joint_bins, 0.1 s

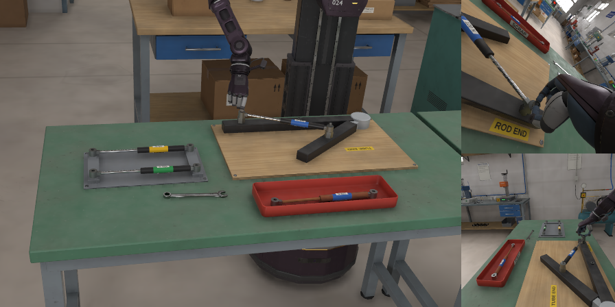R joints 75 78 -118 103 -155 28 -103, 432 -378 70, 0 0 -100, 100 -8 0, 3, tips 15 27 90, 15 49 91, 5 38 53, -9 36 47, -18 35 42. Torso joints 808. Base. Camera 2119 -576 843, -87 9 -48, 7 100 6

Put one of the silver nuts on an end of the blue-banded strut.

121 120 138 134 131 168 165 2 128 128 128 128 128 128 128 128 128 128 128 128 128 128 128 128 128 128 128
